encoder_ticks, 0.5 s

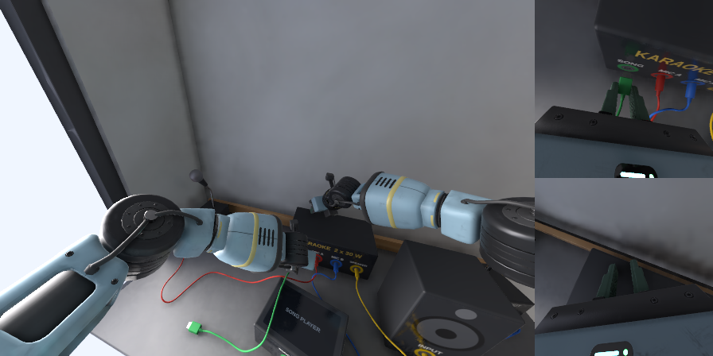R joints 118 26 -113 63 -98 38 33, 749 -194 921, 60 15 -79, 25 -97 0, 24. L joints 118 -7 -124 72 -111 45 77, 588 -98 834, 49 -18 -85, -33 -94 0, 20. Torso joints 427. Base. Camera 190 0 1365, 88 0 -47, 0 -100 0
3391,2339,759,2768,938,2480,2422,24,3386,1965,634,2863,788,2560,2928,20,427,0,0,2048

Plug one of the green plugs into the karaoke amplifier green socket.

3370,2321,756,2735,951,2482,2401,24,3380,1960,636,2841,799,2556,2907,0,426,0,0,2048
